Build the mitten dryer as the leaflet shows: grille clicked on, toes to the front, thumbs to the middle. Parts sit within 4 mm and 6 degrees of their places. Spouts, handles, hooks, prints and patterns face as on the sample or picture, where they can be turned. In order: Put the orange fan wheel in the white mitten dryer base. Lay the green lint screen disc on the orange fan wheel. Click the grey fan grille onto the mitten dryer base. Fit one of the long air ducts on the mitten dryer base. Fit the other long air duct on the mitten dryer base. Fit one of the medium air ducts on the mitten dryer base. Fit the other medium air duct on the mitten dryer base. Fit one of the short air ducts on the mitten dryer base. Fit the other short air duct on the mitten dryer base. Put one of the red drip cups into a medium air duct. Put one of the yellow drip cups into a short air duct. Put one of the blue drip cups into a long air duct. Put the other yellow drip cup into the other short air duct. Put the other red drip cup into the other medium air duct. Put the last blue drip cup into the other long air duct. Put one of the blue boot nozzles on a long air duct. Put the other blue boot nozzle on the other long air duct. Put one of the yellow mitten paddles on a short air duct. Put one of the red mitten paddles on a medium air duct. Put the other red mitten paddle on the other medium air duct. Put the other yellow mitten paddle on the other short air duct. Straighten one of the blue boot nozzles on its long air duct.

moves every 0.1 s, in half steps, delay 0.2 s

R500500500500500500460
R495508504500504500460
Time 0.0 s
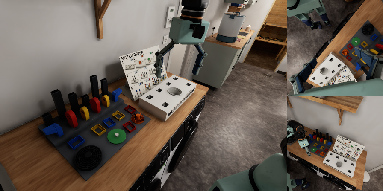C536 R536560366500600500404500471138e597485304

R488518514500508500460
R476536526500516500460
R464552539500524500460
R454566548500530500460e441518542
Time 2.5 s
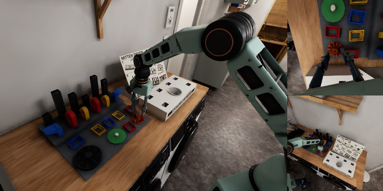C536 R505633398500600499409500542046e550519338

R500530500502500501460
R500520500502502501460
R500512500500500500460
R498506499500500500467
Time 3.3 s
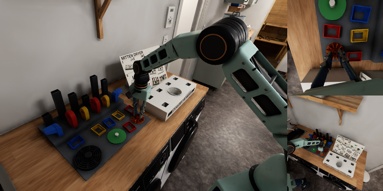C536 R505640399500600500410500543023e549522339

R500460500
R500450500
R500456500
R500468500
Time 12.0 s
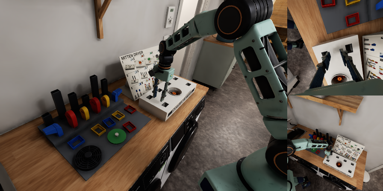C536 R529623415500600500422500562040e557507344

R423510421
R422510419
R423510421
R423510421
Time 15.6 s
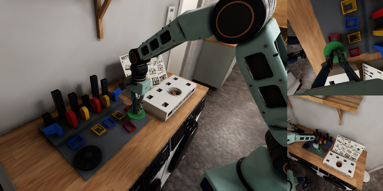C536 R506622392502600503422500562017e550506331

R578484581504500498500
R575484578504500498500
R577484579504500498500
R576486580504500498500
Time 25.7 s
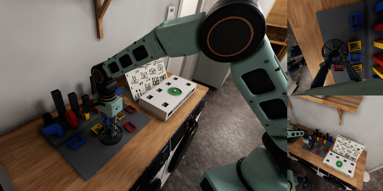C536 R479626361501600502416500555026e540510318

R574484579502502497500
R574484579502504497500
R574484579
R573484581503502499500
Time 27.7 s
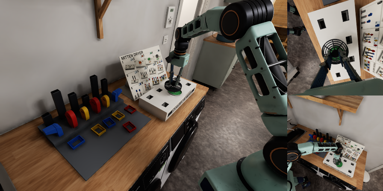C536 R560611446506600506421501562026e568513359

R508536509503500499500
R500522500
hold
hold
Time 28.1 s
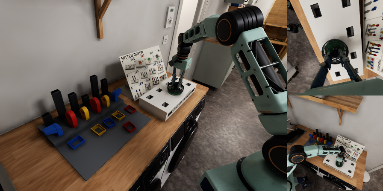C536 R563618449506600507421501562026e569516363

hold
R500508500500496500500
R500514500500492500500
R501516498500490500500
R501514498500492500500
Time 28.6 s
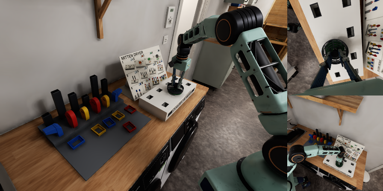C536 R564619449506600507420501560026e569517363

R502510501500494500500
R502506504
R503502506
R503500506499502502500
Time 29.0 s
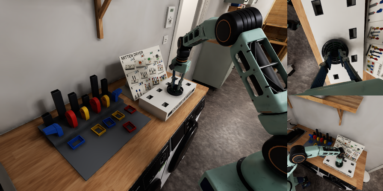C536 R564622450506600508417501556026e569517364

R502502504496502502500
R504502505496500502500
R504504505494500503500
R504504505493500505500
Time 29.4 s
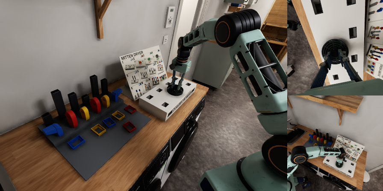C536 R564622450504600505417501556026e571519366

R501508503495500504500
R500510500499500502500
R500516500500500500500
R500526500
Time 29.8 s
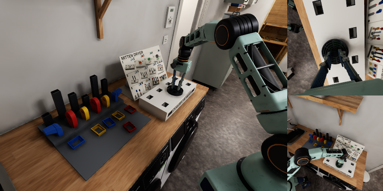C536 R564623451501600500417500556026e572521369

R500536500
R500546500
R500546500497500501500
R500544500
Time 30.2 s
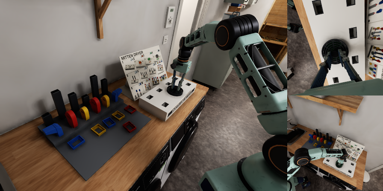C536 R564624451501600501417500556026e572522370

R500534500
R500522500
R500510500
R500498500
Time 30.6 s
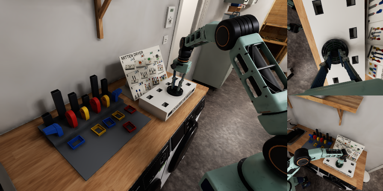C536 R564624451500600501417500556026e573522369

R500496500
hold
hold
R500498500500500500512
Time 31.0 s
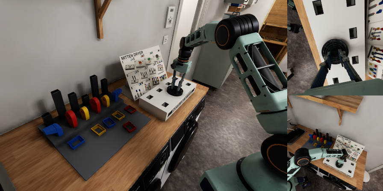C536 R564624451500600500417500556026e573521369

R500500500
hold
hold
hold
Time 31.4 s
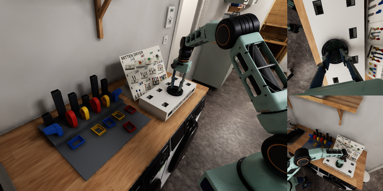C536 R564623451500600501417500556038e573521369

hold
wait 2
R500486500
R498468499500500500513
R483448493503496499500
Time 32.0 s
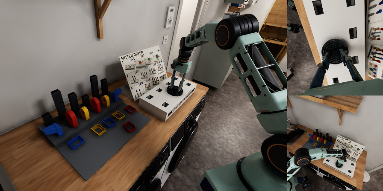C536 R564623451500600500417500556039e573521369

R465440485506490497500
R437450469508482493500
R415470459511474493500
R403480456513472494500
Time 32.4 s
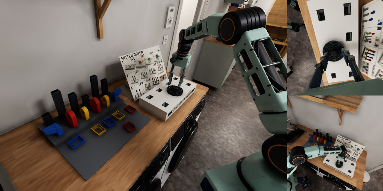C536 R557611447502600504413500549052e570514362

R404484454513472494500
R404484454515472495500
R404486454515472495500
R404484454514472496500
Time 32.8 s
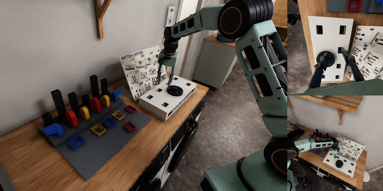C536 R536608438505599516404500530052e562508350

R404484454514472499500
R406486455514472499500
R402484453514470499500
R402484453516472500500
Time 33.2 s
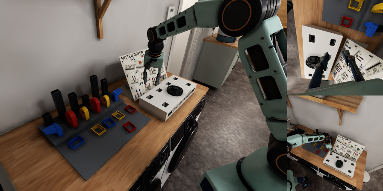C536 R515604428502596528400500509052e557505340

R406484455516472500500
R406484455515472502500
R403484456514472503500
R404484454514472503500
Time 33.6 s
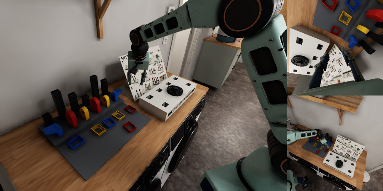C536 R494601418496592539401501487052e552504331

R402484453516472504500
R404484454515472506500
R404486454515472506500
R404486454515472506500
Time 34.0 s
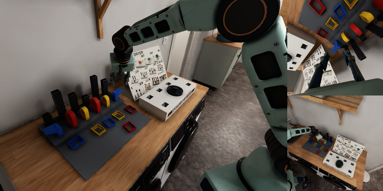C536 R473597409484587547406501466052e548505324

R404484454514472508500
R402482453513470510500
R404484454513470510500
R404486454513472510500
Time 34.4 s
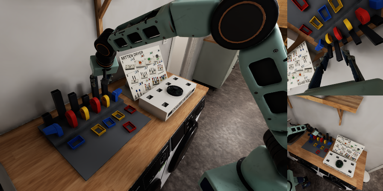C536 R451594399469581551415501447052e543507320

R402484453512472511500
R404484454512472511500
R406486455512472511500
R412500464508476509500
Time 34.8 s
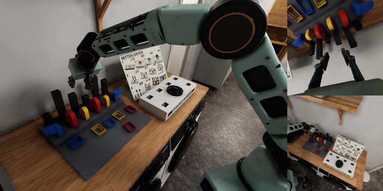C536 R430590389453573550428501431052e538512318

R423514474506480510500
R448524491505486507500
R474526501
R492516502
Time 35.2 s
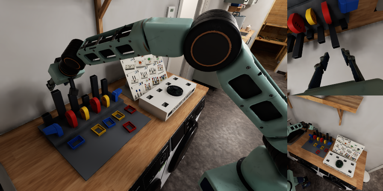C536 R414593384442568546439501421052e532519319

R497506501499500502500
hold
hold
R497512505
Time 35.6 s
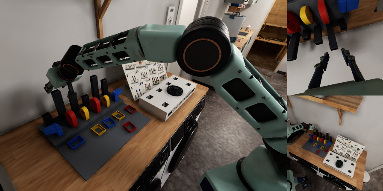C536 R412595384441567545440501420052e530521320

R492526507
R487538511
R486540513
R487538511
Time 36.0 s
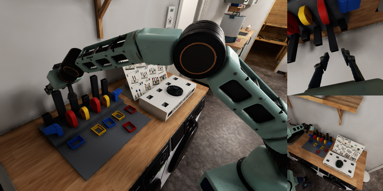C536 R411599385441567545440501420052e528524321

R488534509500500500460
R492524507500500500460
R495512504500500500460
R499504502500500500461
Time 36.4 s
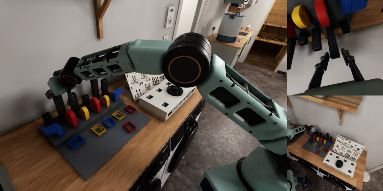C536 R408607388442567545440501420034e525530323

R500502500
hold
hold
hold
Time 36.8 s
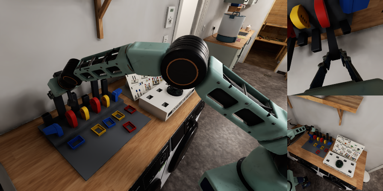C536 R408607388442567545440501420033e525531323

R500486500
R500470500
R500452500
R502446501
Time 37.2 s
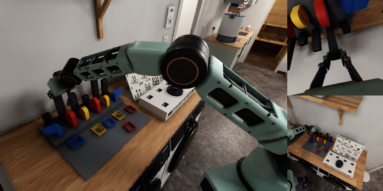C536 R408604388442567545440501420033e526529323

R504430500
R511416501500498500500
R528406504500496500500
R544408507497492498500
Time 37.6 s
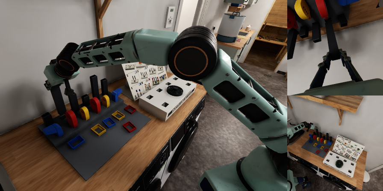C536 R410587388441568545440501420033e530523324

R568420506495488493500
R586438510494486490500
R601464512493484489500
R608486513493484489500
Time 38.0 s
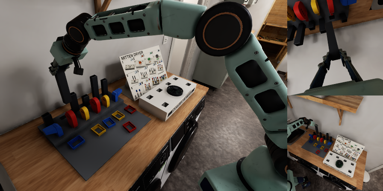C536 R423573389441571539446501416033e544509328

R611504515494484487500
R608514516495484488500
R608518520496484491500
R607518527495486493500
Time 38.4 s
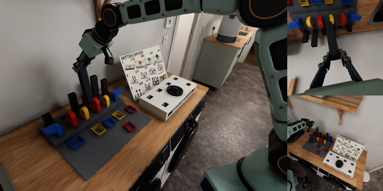C536 R446572392443577528457501410033e563498333

R606518533496490495500
R603518538498492496500
R603518545499494497500
R599516552500496500500e552492506
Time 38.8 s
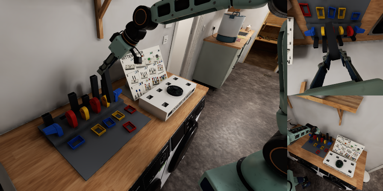C536 R472576399443579522465501406033e578493335

R593516558500498504500e550494510
R589514562501500505500
R586514572503504506500
R581514576501506505500
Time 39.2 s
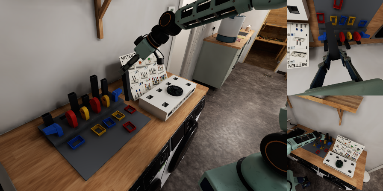C536 R490579410440577521466500406033e590492338

R576514580502508501500
R574514584499510497500
R571512585499512495500
R570510586499514495500
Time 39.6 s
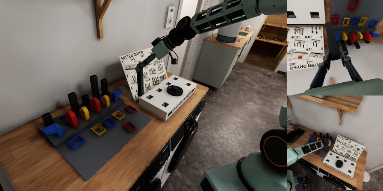C536 R507581427440576525461500408033e597494344

R571506585499514497500
R572502583501514498500
R576498580500514500500
R577496579502512501500
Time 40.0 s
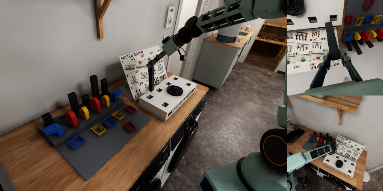C536 R523583445445578530452500412033e600498351

R582492579504512505500
R582486574505512507500
R584480571507512511500
R582480566509512512500
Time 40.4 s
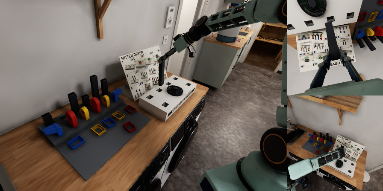C536 R541581462445576536445500417033e606503357

R570498554509510512500
R555522541508508509500
R531534522506506506500
R512536507
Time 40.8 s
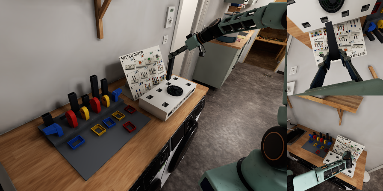C536 R556581474442568545439500421033e616507361

R500522500
hold
hold
hold
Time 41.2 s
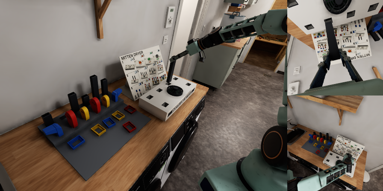C536 R558586475442567546438500422033e618509362

R499508497
R499516497
R501518498
R503516499
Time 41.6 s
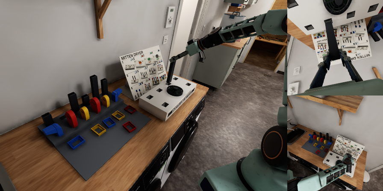C536 R558588475442567546438500422033e618510363

R501518498
R498518499
R500520500
R500522500
